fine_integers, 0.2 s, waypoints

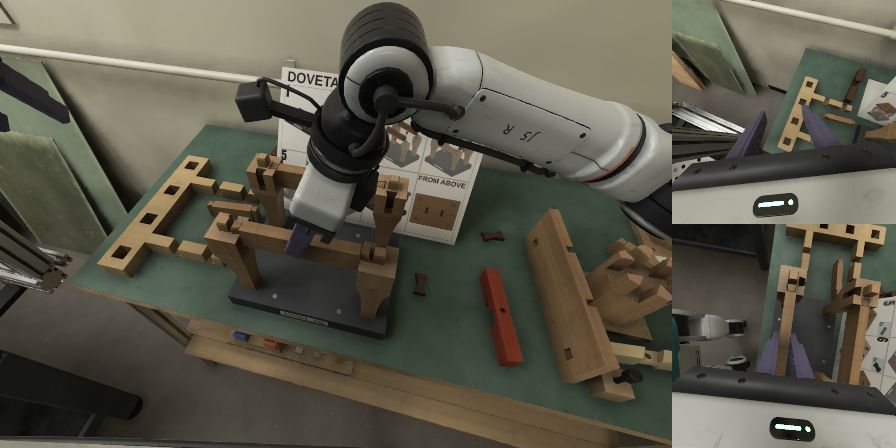R 383 62 210, 7 33 -94, 98 -21 0, 17. L 512 444 311, 55 17 -82, 30 -95 0, 66. Base. Head 2 52. Camera 145 3 553, 62 2 -79, 3 -100 0
38333,6196,20961,-22528,-18238,-3944,1734,51175,44416,31094,-28799,-4374,-9100,6589,0,0,0,333,9055

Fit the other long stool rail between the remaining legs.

38332,6196,20461,-22520,-18243,-3957,0,51169,44418,31097,-28798,-4374,-9101,6589,1,-1,-3,336,9055
